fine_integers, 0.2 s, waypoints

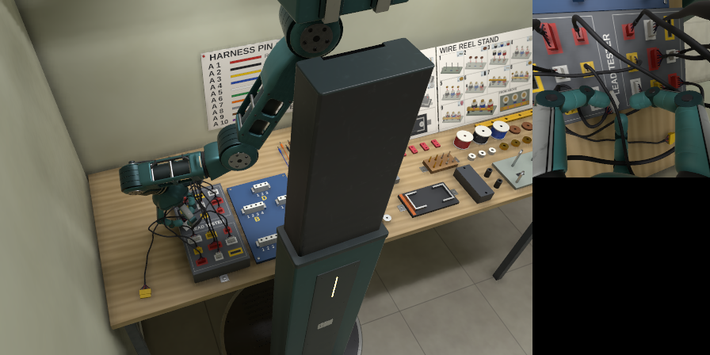R 164 281 861, -28 -27 -92, -76 64 4, 27, tips 0 -24 136, 18 10 135, -18 10 136. Base. Camera -630 386 1924, 61 -26 -75, -38 -93 2
16439,28110,86085,11740,-24969,1778,2720,0,-2439,13575,1816,1048,13528,-1762,1017,13558,0,0,0

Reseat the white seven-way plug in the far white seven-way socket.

16423,28147,86310,11694,-24980,2068,2679,0,-2410,13564,1820,1051,13561,-1736,1002,13566,2,-3,0
